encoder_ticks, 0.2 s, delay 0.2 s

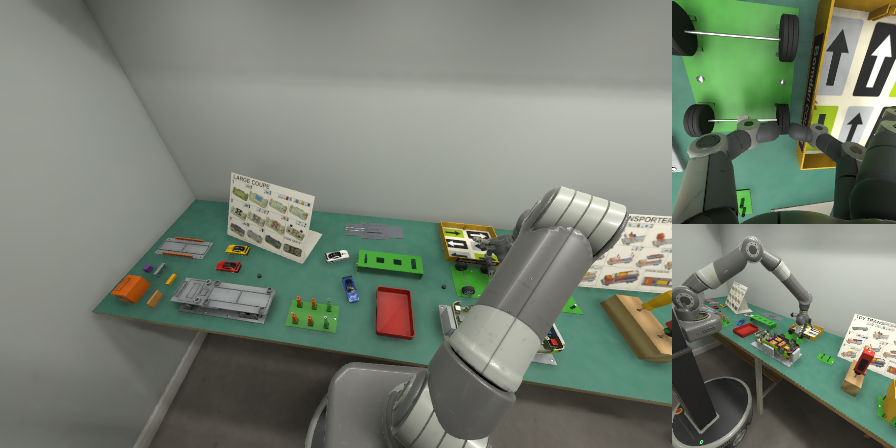R joints 38 49 -3 82 -4 51 -57, 583 -416 47, 12 -1 -99, 99 -6 12, 9, tips 0 -17 158, 30 125 157, 0 15 160, -30 124 157. Torso joints 741. Base. Camera 21 163 812, 70 5 -71, 8 -100 0
2482,2607,2012,2981,2006,2625,1404,9,0,-17,158,30,125,157,0,15,160,-30,124,157,741,0,0,2048

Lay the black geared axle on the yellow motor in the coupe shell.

2482,2607,2012,2981,2006,2625,1404,0,0,-12,154,30,117,164,0,4,154,-30,116,163,741,0,0,2048
